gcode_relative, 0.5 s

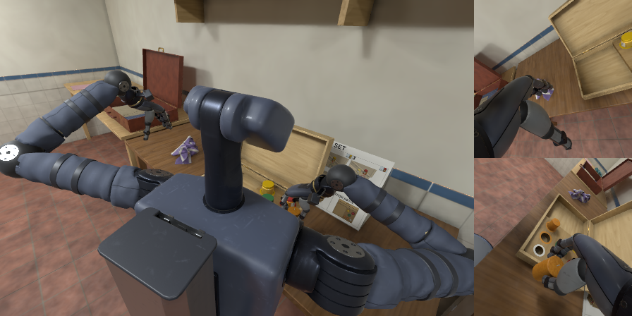R 344 -88 167, -1 0 -100, 29 96 0, 34, tips 15 23 124, 24 71 125, 6 73 125, -10 43 56, -22 42 51. L 310 452 354, 0 0 -100, -100 0 0, 96, tips 15 12 123, 21 -106 124, 4 -106 125, -13 -107 122, -28 -104 102. Base. Camera -229 -176 708, 76 40 -51, 48 -88 2

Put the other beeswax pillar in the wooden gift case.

T1 G91 G1 X30.2 Y112.2 Z-0.7 A-0.2 B-0.1 C-17.3 S18.8
